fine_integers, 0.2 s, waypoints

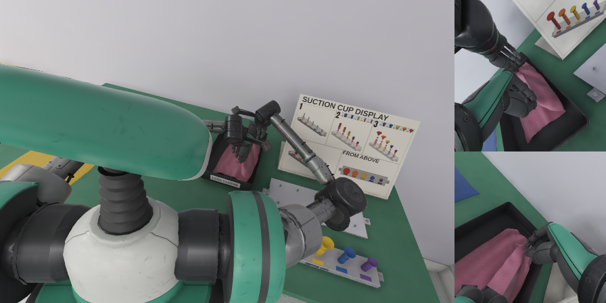R 603 -302 65, 1 1 -100, 99 -11 0, 0, tips 15 44 124, 21 57 125, 4 52 126, -12 49 122, -28 52 109. L 478 -256 65, 1 0 -100, -86 51 -1, 0, tips 14 -35 123, 20 -48 124, 4 -43 124, -12 -47 122, -28 -48 109. Base. Camera -104 -114 619, 74 -10 -67, -3 -99 11
60339,-30172,6544,-23331,-20980,-163,0,1543,4375,12369,2104,5703,12459,371,5196,12558,-1202,4945,12166,-2791,5235,10932,47781,-25647,6501,-15591,27188,-152,0,1443,-3507,12334,1986,-4750,12450,430,-4341,12367,-1248,-4687,12174,-2792,-4846,10889,0,0,0

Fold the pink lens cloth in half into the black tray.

60600,-29318,5608,-23696,-20561,-148,0,1648,5646,11885,2034,5245,12342,460,4798,12396,-1203,4939,12167,-2786,5242,10932,48092,-24587,5529,-16013,26945,-142,0,1641,-4482,12034,1956,-3928,12090,467,-4283,12341,-1246,-4710,12172,-2786,-4842,10889,4,-9,0
